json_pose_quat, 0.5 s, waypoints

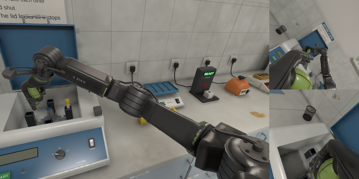R 687 -258 144, -6 12 -99, 99 -14 -8, 0, tips 21 44 80, 17 47 124, 6 44 74, -10 40 66, -22 38 60. L 385 60 318, -22 -97 12, -97 22 5, 96, tips 15 12 123, 21 -106 124, 4 -106 125, -13 -107 122, -28 -104 102. Camera 195 42 528, 29 -81 -51, -92 -39 8
{"right": {"position": [0.687, -0.258, 0.144], "rotation": [0.066, -0.753, -0.654, -0.016], "gripper": 0.000, "thumb": [0.021, 0.044, 0.080], "index": [0.017, 0.047, 0.124], "middle": [0.006, 0.044, 0.074], "ring": [-0.010, 0.040, 0.066], "little": [-0.022, 0.038, 0.060]}, "left": {"position": [0.385, 0.060, 0.318], "rotation": [0.595, 0.430, -0.507, 0.451], "gripper": 0.096, "thumb": [0.015, 0.012, 0.123], "index": [0.021, -0.106, 0.124], "middle": [0.004, -0.106, 0.125], "ring": [-0.013, -0.107, 0.122], "little": [-0.028, -0.104, 0.102]}}

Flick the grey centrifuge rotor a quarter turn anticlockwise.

{"right": {"position": [0.688, -0.256, 0.127], "rotation": [0.068, -0.755, -0.652, -0.019], "thumb": [0.021, 0.045, 0.081], "index": [0.017, 0.048, 0.125], "middle": [0.006, 0.043, 0.075], "ring": [-0.010, 0.041, 0.066]}, "left": {"position": [0.385, 0.060, 0.319], "rotation": [0.595, 0.430, -0.507, 0.452]}}
